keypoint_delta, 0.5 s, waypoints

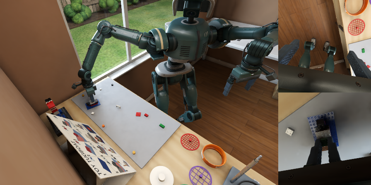R -357 740 738, -2 100 -4, -48 3 88, 15. L 433 486 518, 0 100 0, -96 0 -28, 110. Base. Camera 797, -3 68 73, 100 4 0

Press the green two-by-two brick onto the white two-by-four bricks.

R498512496499502523513500497 L500500500 B500500500
